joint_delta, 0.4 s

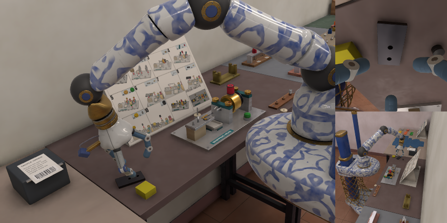R joints -54 51 -3 74 -3 73 100, 385 375 48, -11 -30 -95, 69 -71 14, 63, tips 0 -39 141, 34 20 142, -35 20 142. Torso joints 501. Base. Camera -265 811 581, 67 -59 -45, -69 -71 -9

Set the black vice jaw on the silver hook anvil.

R494513493489510496538500t500499501i500500500m500500500 B500500500
